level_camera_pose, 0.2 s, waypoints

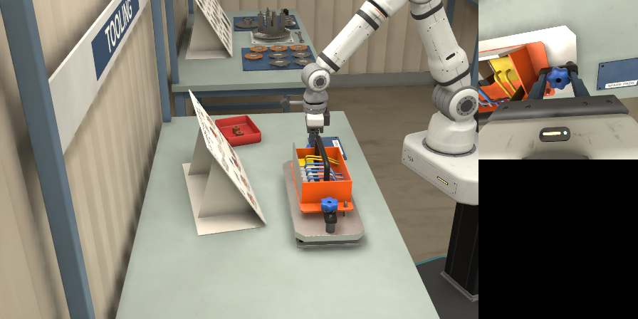R 202 785 1541, 0 100 0, 5 0 100, 49. Camera 905, -1 47 88, 100 3 0
R551696635500600500505500600049

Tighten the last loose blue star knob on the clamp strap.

R551696635500600500504500600010
